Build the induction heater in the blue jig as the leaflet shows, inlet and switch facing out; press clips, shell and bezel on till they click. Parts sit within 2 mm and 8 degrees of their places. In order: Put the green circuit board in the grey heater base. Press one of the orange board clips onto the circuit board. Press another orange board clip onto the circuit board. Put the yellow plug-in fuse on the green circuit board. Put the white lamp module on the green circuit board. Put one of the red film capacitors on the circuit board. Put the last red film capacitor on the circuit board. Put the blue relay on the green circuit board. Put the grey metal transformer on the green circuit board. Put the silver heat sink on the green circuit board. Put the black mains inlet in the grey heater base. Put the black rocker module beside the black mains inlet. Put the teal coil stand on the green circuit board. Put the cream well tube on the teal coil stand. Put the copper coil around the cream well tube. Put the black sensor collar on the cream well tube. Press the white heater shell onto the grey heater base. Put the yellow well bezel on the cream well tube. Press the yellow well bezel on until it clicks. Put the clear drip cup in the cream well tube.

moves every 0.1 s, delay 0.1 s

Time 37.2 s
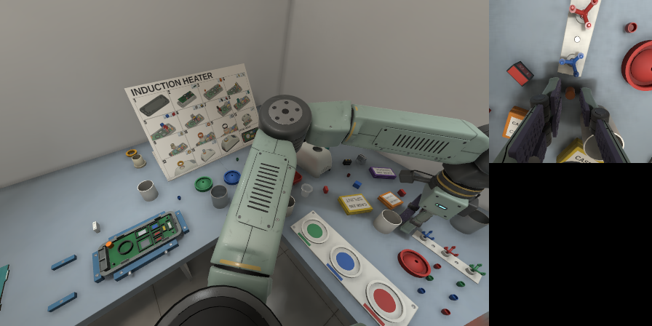C543 R607610309500600500431500428023e518549326

hold
hold
hold
hold
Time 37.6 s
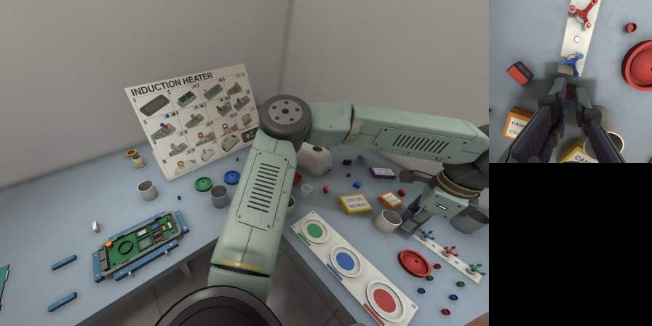C543 R607610309500600500431500428010e518549326

hold
hold
hold
hold
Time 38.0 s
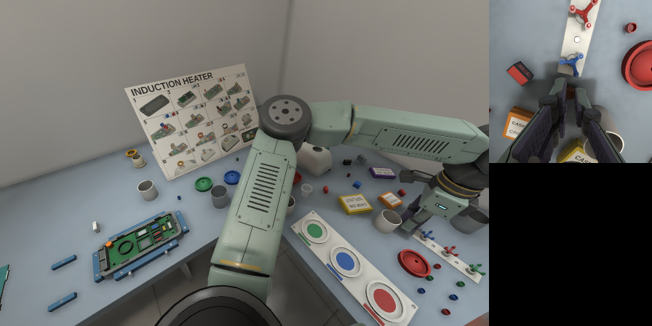C543 R607610309500600500431500428009e518549326

R500490500
R498477500
R488464500
R475458500500501500500
